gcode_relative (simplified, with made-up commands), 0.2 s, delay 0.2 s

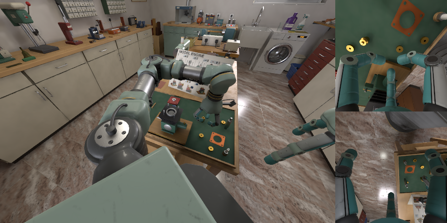R 383 -2 292, 0 0 -100, 0 100 0, 142, tips 0 -82 147, 71 41 147, -71 41 147. L 422 285 105, -1 0 -100, -2 -100 0, 27, tips 0 22 132, 18 -10 132, -18 -10 132. Base. Head 59 45. Camera 68 72 539, 37 61 -70, 85 -52 0

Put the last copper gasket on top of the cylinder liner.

T2 G91 G1 X12.5 Y-11.5 Z-13.0 A0.1 B-0.1 C-3.5 S29.3
